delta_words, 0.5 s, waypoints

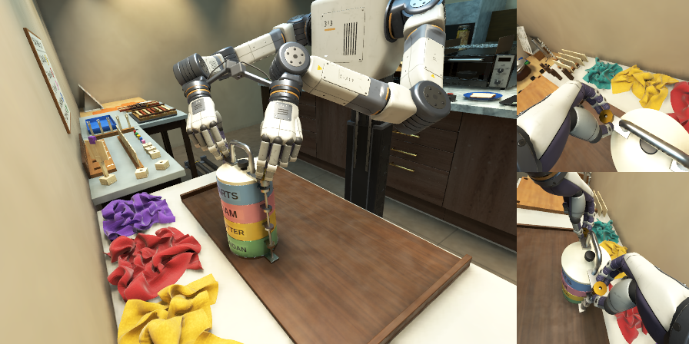R -110 240 636, 28 96 0, -2 0 -100, 23, tips 15 28 125, 24 66 125, 6 65 126, -10 40 66, -21 39 59. L -13 239 501, -28 96 0, 2 0 100, 23, tips 16 -28 125, 24 -66 125, 6 -66 125, -10 -40 65, -21 -39 58. Base. Camera 488, -4 43 90, 99 10 0

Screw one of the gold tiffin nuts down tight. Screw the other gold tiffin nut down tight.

R right 1 away 2 cw 29 close 19t503527490i498488496m500487494r500500497l501500497 L down 1 near 2 cw 34 close 19t502473490i498513496m499512495r500500498l500500498 B500500500
